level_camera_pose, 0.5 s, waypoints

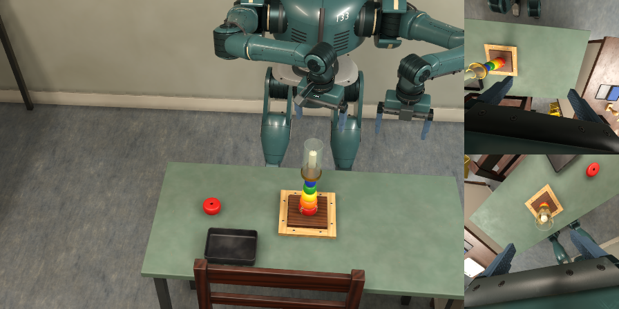R 198 1067 1156, 7 100 3, -87 5 49, 110. L 418 1116 1157, 0 100 -1, 97 0 -25, 110. Base. Camera 1464, -2 72 70, 100 3 0
R549767539507600503413505549110 L604779539500600499597500475110 B500500500

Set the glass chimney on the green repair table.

R546766538500600501413499548110
